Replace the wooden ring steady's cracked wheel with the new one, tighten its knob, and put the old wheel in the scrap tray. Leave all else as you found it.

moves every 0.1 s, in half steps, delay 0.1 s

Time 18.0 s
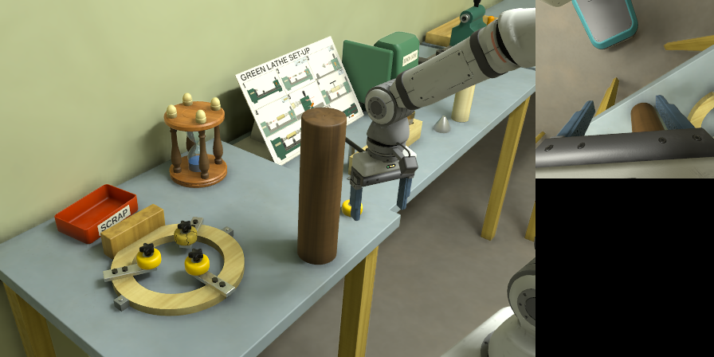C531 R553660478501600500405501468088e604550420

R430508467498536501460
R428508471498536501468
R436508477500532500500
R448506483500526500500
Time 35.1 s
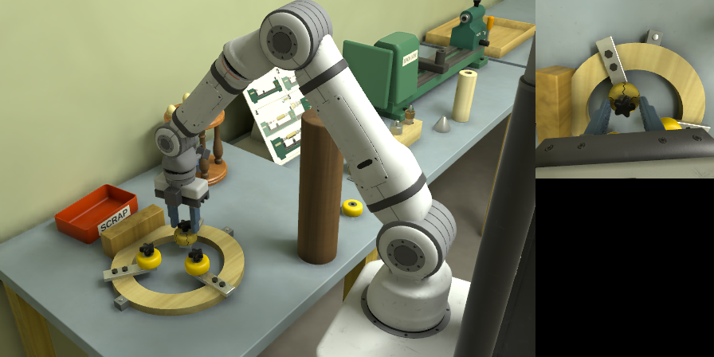C531 R453692512500600500586500449043e512570478

R500500500500612500500
R500500500500614500500
R500500500500614500500
R500500500498612501500
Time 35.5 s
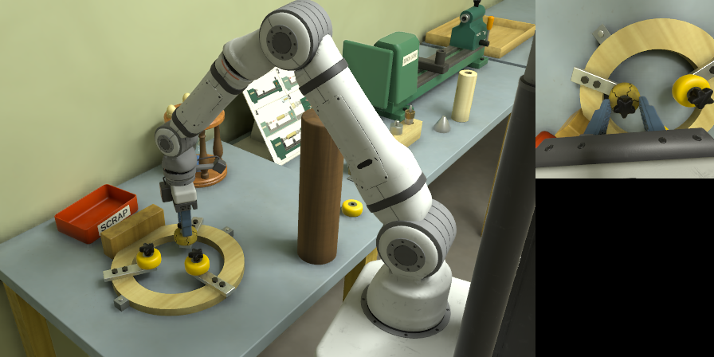C531 R453693512500600500519500402043e512570478

R500498500498612501500
R500498500500614500500
R500500500500614500500
R500500500500612500500
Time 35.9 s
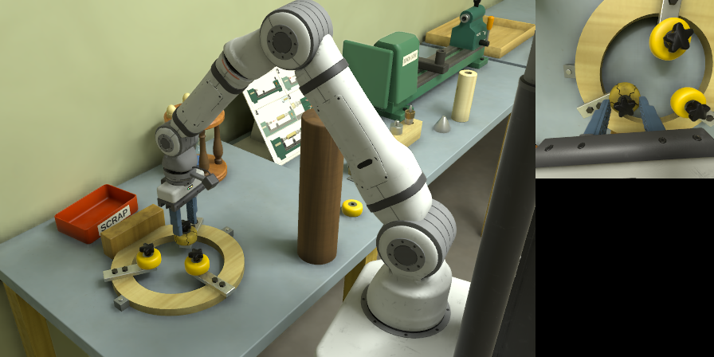C531 R453692513500600500440500420043e512570478

R501500502500612500500
R502500499500612500500
R502500499498614501500
R500498500498614501500
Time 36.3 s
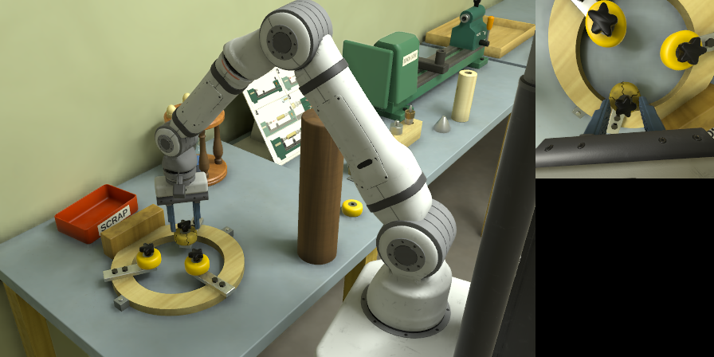C531 R453693513500600500400500490043e512570478

R500498500500612500500
R499500498500612500500
R500500497500614500500
R502500499500614500500
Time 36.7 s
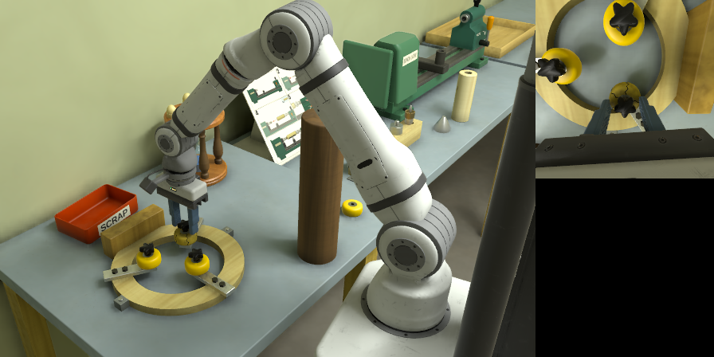C531 R453692512500600500426500567043e512570478

R500500500500608500500
R500500500500590500500
R500500500500568500460
R500498500500538500460
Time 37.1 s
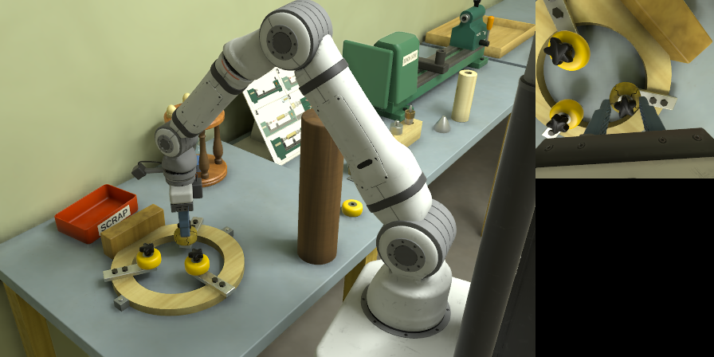C531 R453693512500600500494500600043e512570478

R500498500500510500460
R500500500500478500500
R500500500500448500500
R500500500500418500500
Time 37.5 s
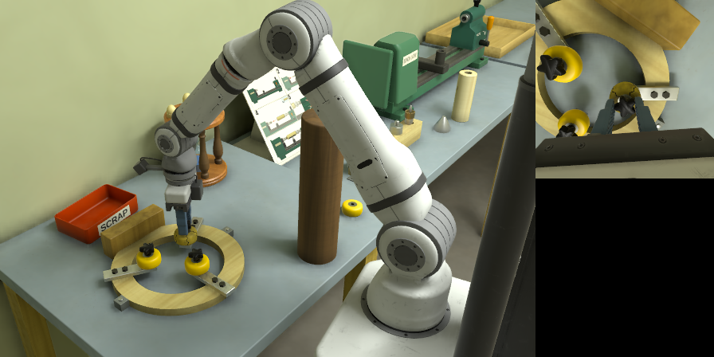C531 R453693512500600500504500600030e512570478

R500500500500396500500
R500500500500388500500
R500500500500386500500
R500500500500386500500
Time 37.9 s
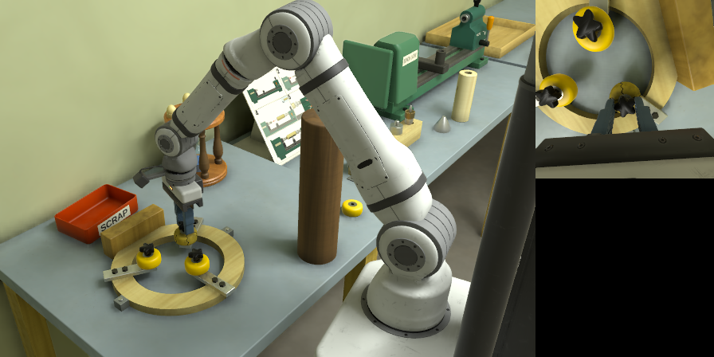C531 R454692512500600500439500579030e512570478

R500500500500388500500
R500500500500388500500
R502500499500386500500
R502500499500386500500
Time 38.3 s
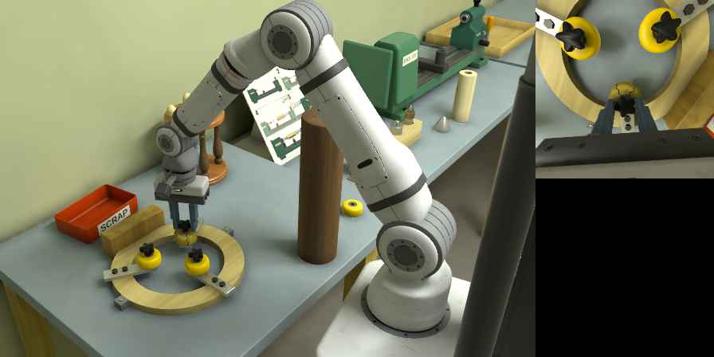C531 R453692513500600500400500508030e513570479

R502500499500386500500
R502500499502386499500
R502500499502388499500
R502500499502388499500
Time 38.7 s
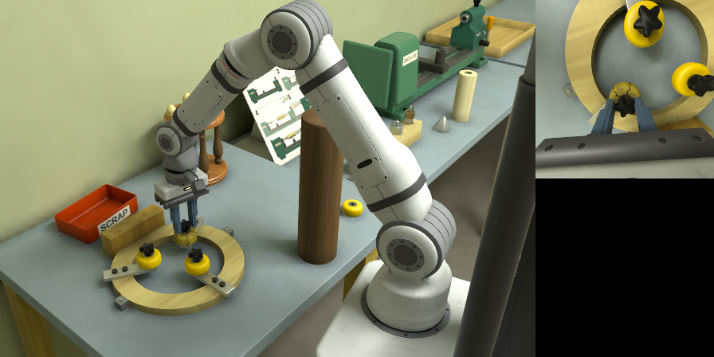C531 R453692513499600500428499431030e513570479

R502500499502386499500
R502500499502386499500
R502498499502386499500
R502498499503386500500
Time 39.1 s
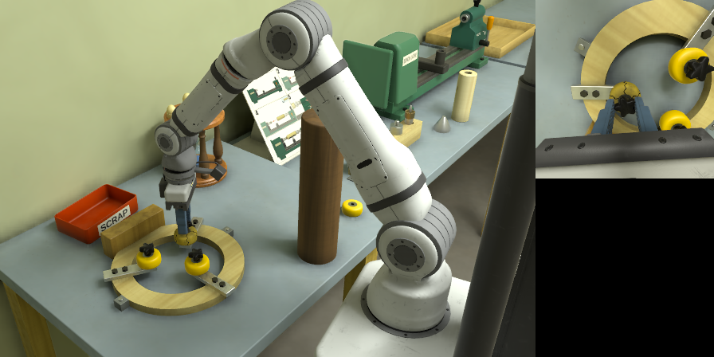C531 R453692513500600499503499400030e512570479

R502498499501386502500
R502500499501386502500
R502500499501388502500
R502500499501388502500
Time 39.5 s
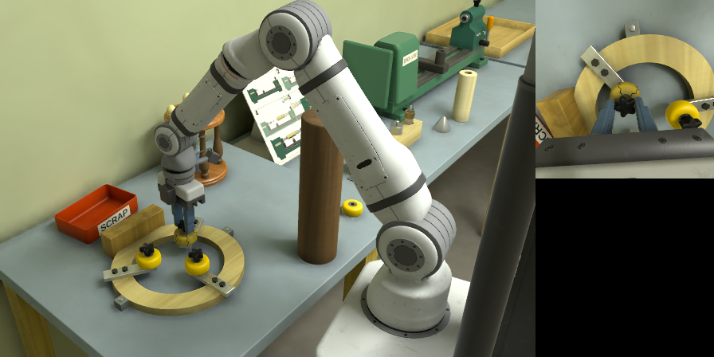C531 R453692513500600499576500435030e512571479

R502500499501386502500
R500500500501386502500
R500498500501386502500
R500498500500386503500
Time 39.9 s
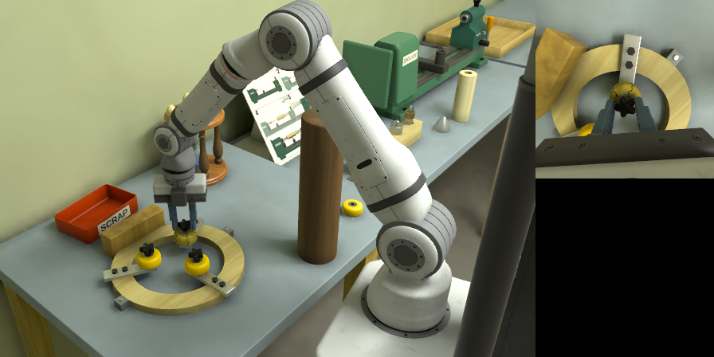C531 R453692512501600500599499513030e512571478

R500498500500394503500
R500500500500434503500
R500500500498476501500
hold
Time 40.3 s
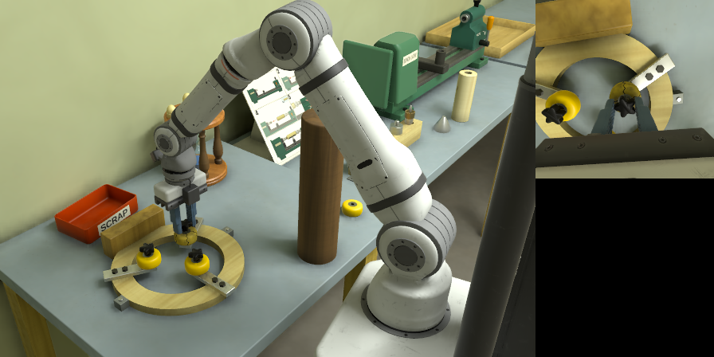C531 R453692512500600500566500575030e512570478

hold
R500500500500502500513
R500500500500510500500
R500500500498548501500
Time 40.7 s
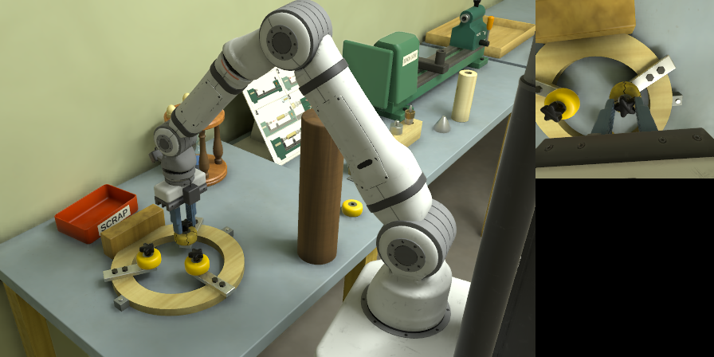C531 R453692512500600500567499574030e512570478

R500500500498590501500
R500498500500610500500
R501498502500612500500
R500500500500612500500
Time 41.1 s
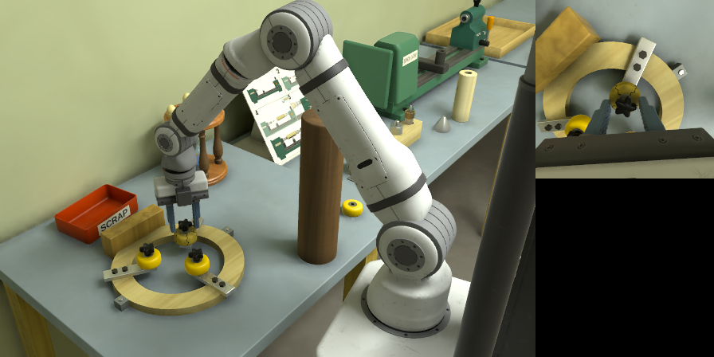C531 R453692512500600500598500519043e512570478

R501500502500614500500
R500500500500614500500
R500500500500614500500
R500500500499612498500
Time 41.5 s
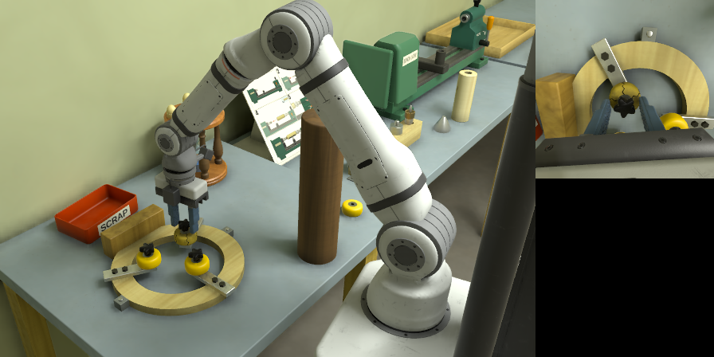C531 R453692512499600500580500440043e513570478

R500500500499612498500
R502500499500614500500
R502498499500614500500
R502498499500612500500
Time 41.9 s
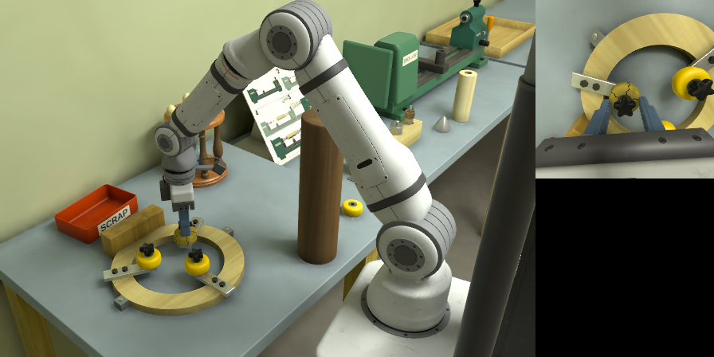C531 R453692512500600500509500400043e512570478

R500500500500612500500
R500500500500614500500
R500500500500614500500
R500500500500612500500
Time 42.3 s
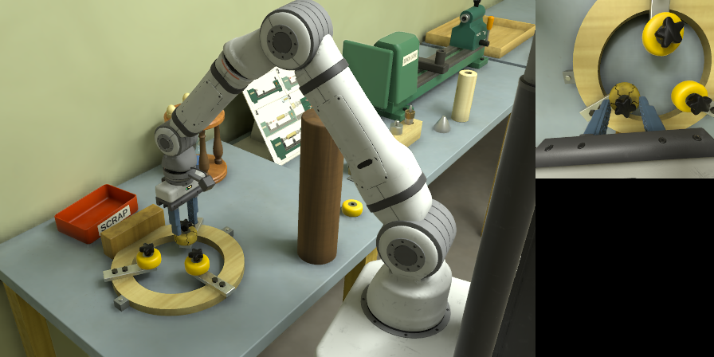C531 R453692512500600500432500427043e512570478

R500500500500612500500
R500500500498614501500
R500498500498614501500
R500498500500612500500
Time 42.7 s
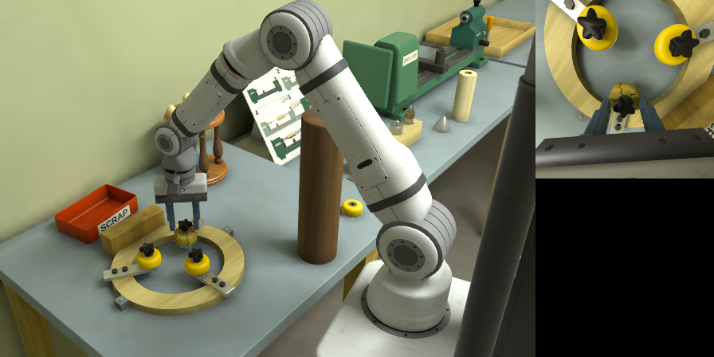C531 R453692512500600500400500502043e512570478

R500500500500612500500
R500500500500614500500
R501500502500614500500
R501500502500612500500
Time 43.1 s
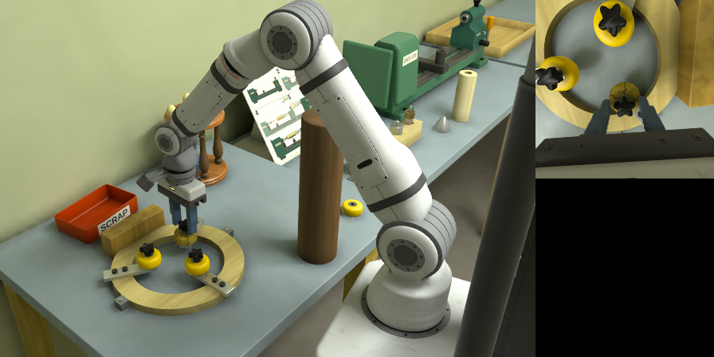C531 R453692513500600500434500575043e512570478

R500500500500608500500
R500500500500592500500
R500498500500568500460
R502498499500538500460
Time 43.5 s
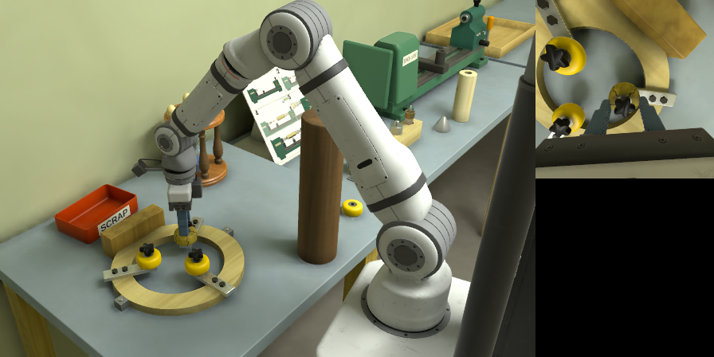C531 R453692513500600500501500600043e512570479

R500500500500510500460
R500500500500476500463
R500500500500446500500
R500500500500416500500
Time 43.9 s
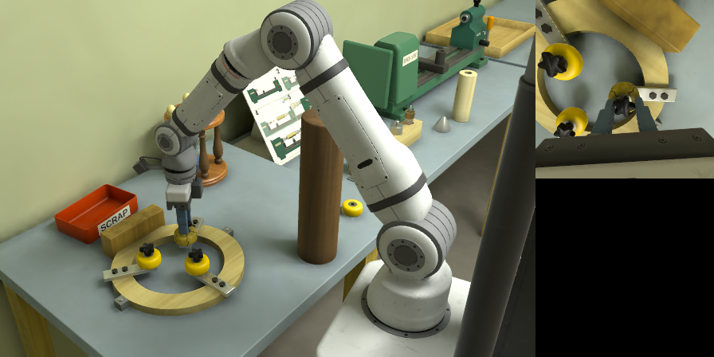C531 R453692513500600500493500600030e512570479

R499500498500396500500
R499500498500388500500
R499500498500388500500
R499500498500388500500
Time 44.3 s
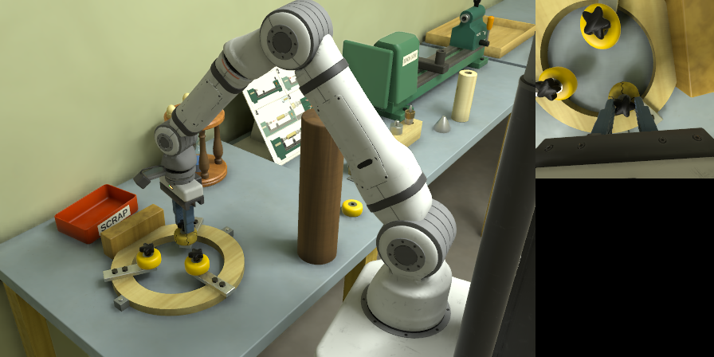C531 R453692513500600500431500572030e512570478

R500500497500386500500
R500500497500386500500
R500500497500388500500
R500500497500388500500
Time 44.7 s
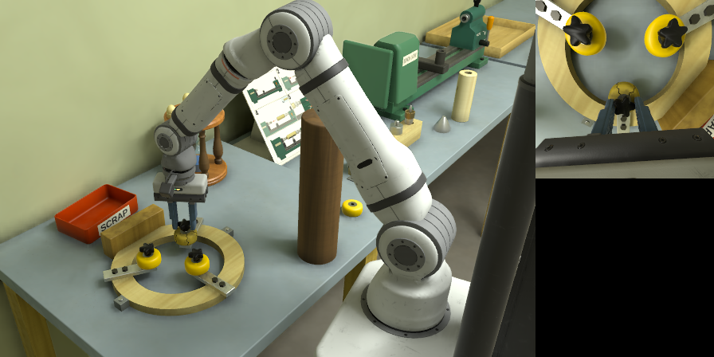C531 R453692513500600500400500497030e512570478

R502500499500386500500
R502500499500386500500
R502500499500386500500
R502500499502386499500
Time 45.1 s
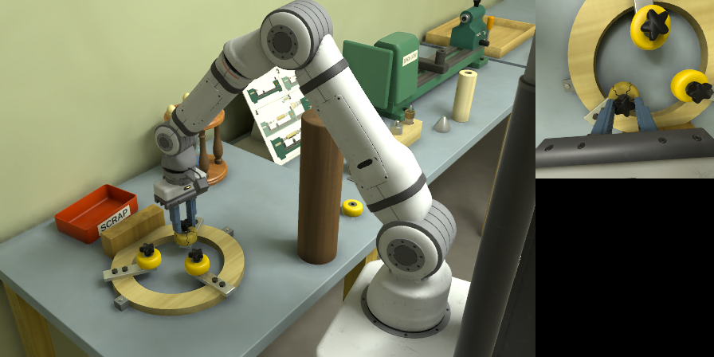C531 R453692512500600500435499424030e513570478

R502500499502388499500
R503500500500388500500
R503500500501386502500
R503500500501386502500
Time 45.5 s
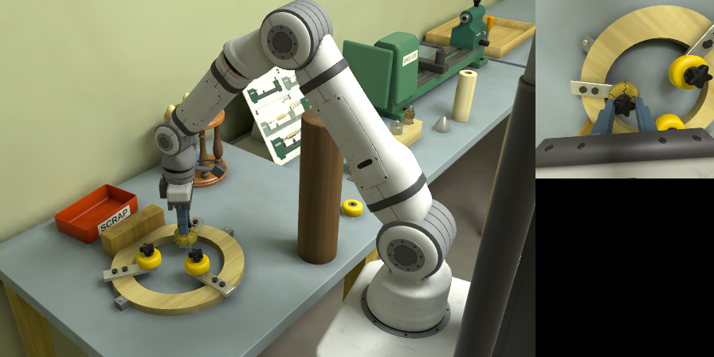C531 R453692512500600499513499401030e513570478

R503500500501386502500
R503498500503386500500
R501498502501388502500
R501496502501388502500
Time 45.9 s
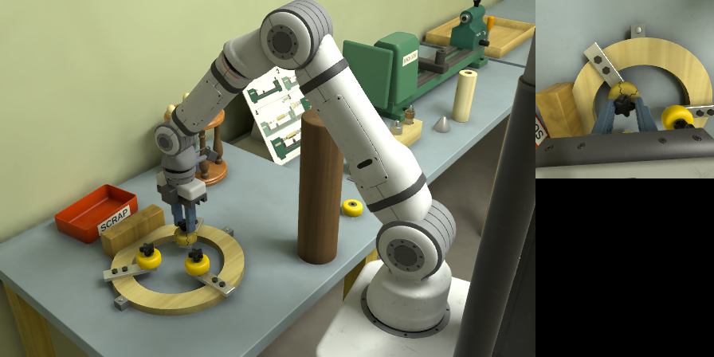C531 R453692512500600499583500444030e513570478

R501496502501386502500
R501494502501386502500
R501492502501386502500
R501492502501386502500
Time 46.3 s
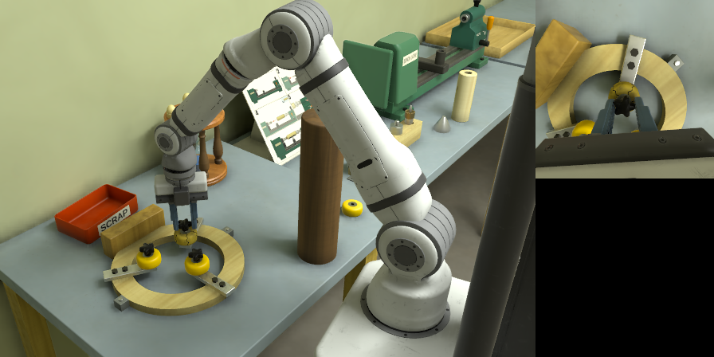C531 R454692512501600500597499523030e513570478

R500490500498394501500
R500490500498434501500
R500490500500476503500
hold
